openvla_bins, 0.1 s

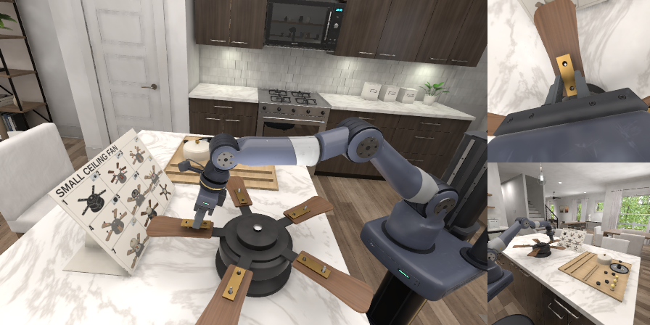R -126 158 669, -36 82 44, 1 -47 88, 25. Base. Camera 614, 7 -88 -47

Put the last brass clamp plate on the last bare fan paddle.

128 130 129 128 128 128 34 128 128 128
